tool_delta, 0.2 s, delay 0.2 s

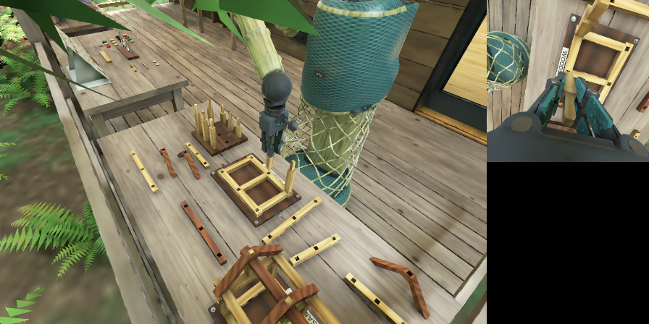R 95 585 684, 0 100 -1, -82 0 -58, 19. Base. Camera 743, 0 69 72, 100 0 0

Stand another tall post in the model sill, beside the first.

R499500516500500500491 B500500500
